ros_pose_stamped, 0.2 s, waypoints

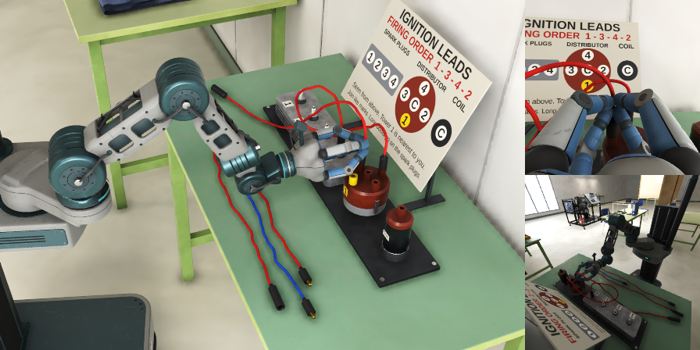R 797 20 177, 98 19 10, 21 -69 -69, 4, tips 0 -10 157, 14 0 158, 0 13 158, -12 0 158. Base. Camera 476 -1246 1204, 6 75 -65, 100 -8 0
pose: {position: {x: 0.7967, y: 0.0196, z: 0.1772}, orientation: {x: -0.645, y: 0.188, z: -0.657, w: 0.342}}
gripper: {position: 0.0038}
thumb: {thumb_x: 0.0000, thumb_y: -0.0101, thumb_z: 0.1573}
index: {index_x: 0.0145, index_y: 0.0000, index_z: 0.1585}
middle: {middle_x: 0.0000, middle_y: 0.0127, middle_z: 0.1582}
ring: {ring_x: -0.0117, ring_y: 0.0000, ring_z: 0.1579}
base: {forward: 0.0000, left: 0.0000, turn_left: 0.000}

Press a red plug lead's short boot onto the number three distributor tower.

pose: {position: {x: 0.7967, y: 0.0186, z: 0.1738}, orientation: {x: -0.655, y: 0.191, z: -0.648, w: 0.337}}
gripper: {position: 0.0000}
thumb: {thumb_x: 0.0000, thumb_y: 0.0143, thumb_z: 0.1413}
index: {index_x: -0.0230, index_y: 0.0000, index_z: 0.1310}
middle: {middle_x: 0.0000, middle_y: -0.0238, middle_z: 0.1314}
ring: {ring_x: 0.0236, ring_y: 0.0000, ring_z: 0.1312}
base: {forward: 0.0001, left: 0.0000, turn_left: 0.000}
